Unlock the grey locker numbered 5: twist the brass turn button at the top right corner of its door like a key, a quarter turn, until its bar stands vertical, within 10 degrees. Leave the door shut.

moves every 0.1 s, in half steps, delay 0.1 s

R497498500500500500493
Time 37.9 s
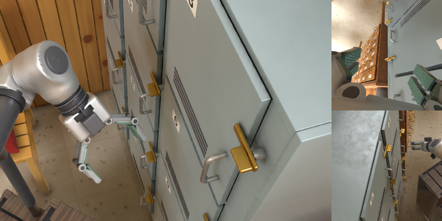C559 R485715351555573460572482567112

R507510498502502494500
R522528496506506487486
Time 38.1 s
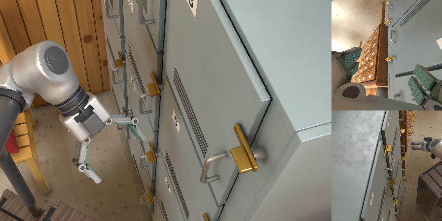C559 R485715351555573461572481566112

R535546494510508477500
R538558494511508470479
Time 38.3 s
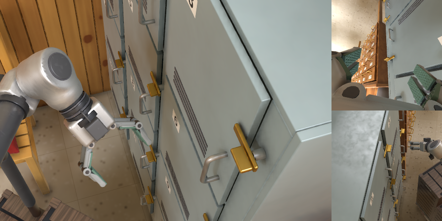C559 R489719350559571461573475564108

R534562495512508465500
R526562501511506464494
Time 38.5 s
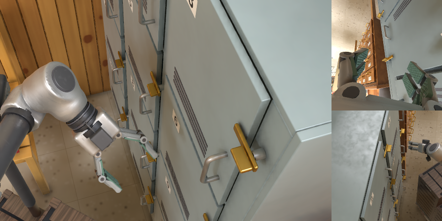C559 R493726349566565461571464560091

R515556510511500464500
R507550519512496465494
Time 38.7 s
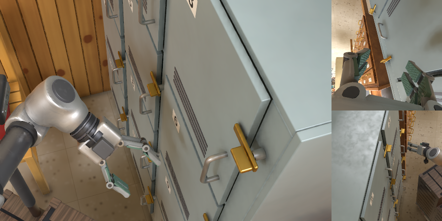C559 R496733350573557462567452557085

R499544531515494465500
R493538542516490466493
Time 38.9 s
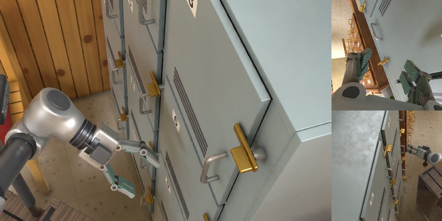C559 R497738352581548466559441555078

R489528552517488469500
R484520560520486472494
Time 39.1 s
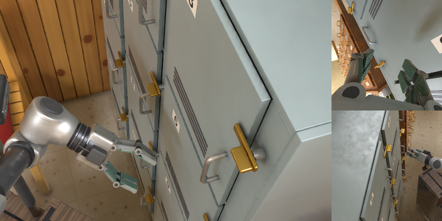C559 R496742357587540472549431553070

R479514569523482475500
R477506574523480477500
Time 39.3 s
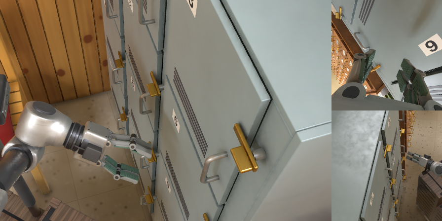C559 R494744364592532479538422550064

R475500579524480479500
R474494584524480479500
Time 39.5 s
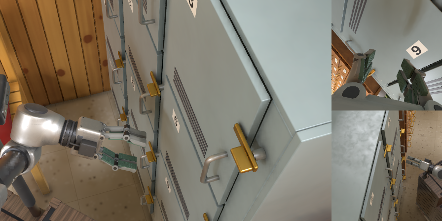C559 R492745372596525489528415545064

R474490587526480480500
R474486587526478483500
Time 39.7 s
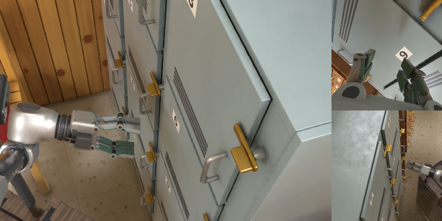C559 R489745381598518497518409539064

R475484582523478483500
R477482574522478485500
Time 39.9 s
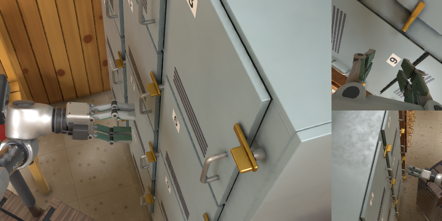C559 R487743390599512507510405531064

R482484562519482488500
R487486548514486491500
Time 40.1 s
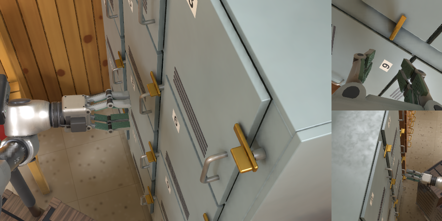C559 R485742398599506515502403524064

R491488532508490494500
hold
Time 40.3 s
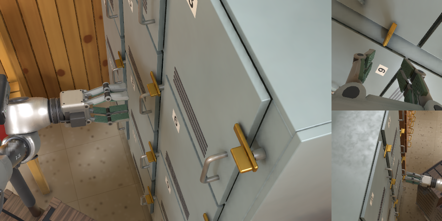C559 R484741402598502519499402519064

R496496502501498499500
hold
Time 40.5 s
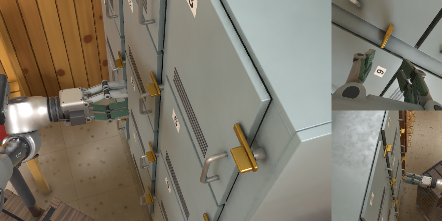C559 R483741403598502520498402518064

R499496499500500500462
R507502507503498500500
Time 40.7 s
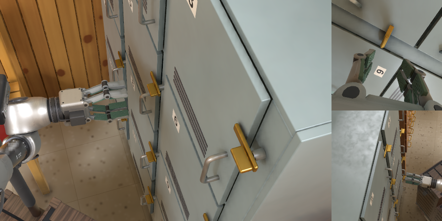C559 R483741403598501520498402518064

R518508516507496501500
R530514527511494502500
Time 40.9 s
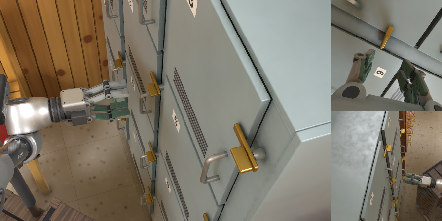C559 R484741404598501521498401517064

R536518532514492502500
R542520534514490502500
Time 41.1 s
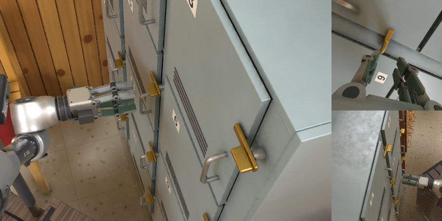C559 R488743407597501524498401512030

R543520533514490502500
R540514527513492503500
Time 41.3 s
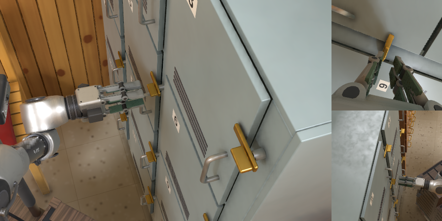C559 R493745411596500527499400506026

R534506519509494502500
R522502511504494501500
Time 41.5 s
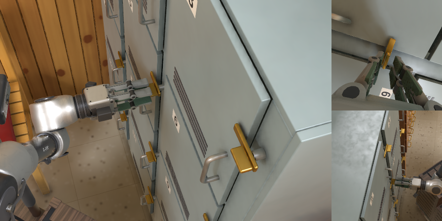C559 R498747414596500529500400502026

R512500505503496500500
R503496503
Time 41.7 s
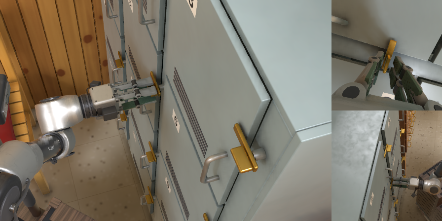C559 R500747415595500531500400500026

R500496500
hold
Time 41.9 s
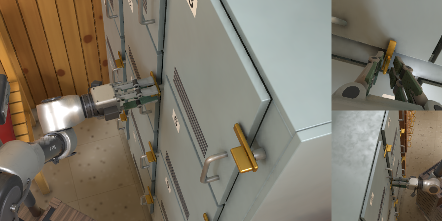C559 R500747415595500531500400500026

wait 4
R494494500
R493494499
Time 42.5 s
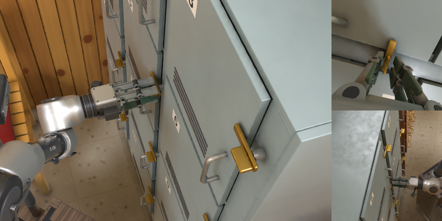C559 R501747415595500531500400500026

hold
hold
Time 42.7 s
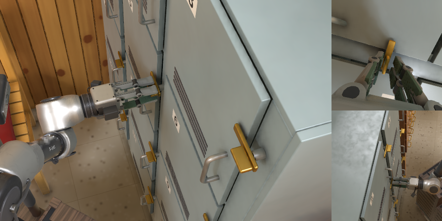C559 R500747415595500531500400500026

hold
R497498500500500500474
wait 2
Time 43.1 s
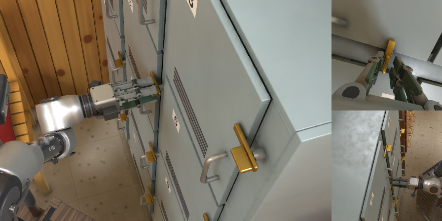C559 R500747415595500531500400500026

hold
hold
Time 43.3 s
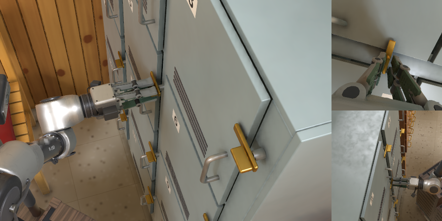C559 R500748415595500531500400500007

hold
R499492499513502503500
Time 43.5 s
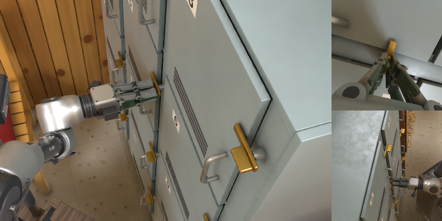C559 R500748415595500531500400500008

R499492499536502511500
R499492499563502519500
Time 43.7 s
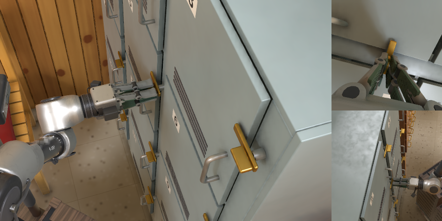C559 R500747415595501531501400497008

R499492499588502527500
R499494499601502531500
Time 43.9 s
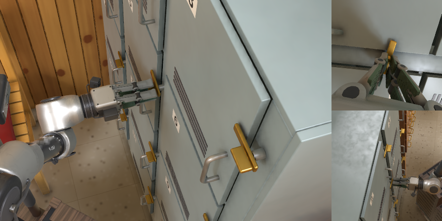C559 R500747415595501531508403476008

R497494500602502532500
R497494500600502532500
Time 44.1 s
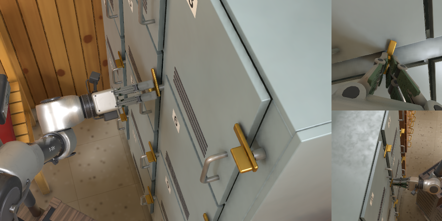C559 R500747415595500532519420443008

R497494500595502531500
R497494500582502528500
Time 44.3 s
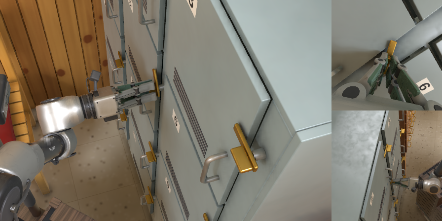C559 R500747415595500532527448419008

R497494500565502523500
R497494500545502516500
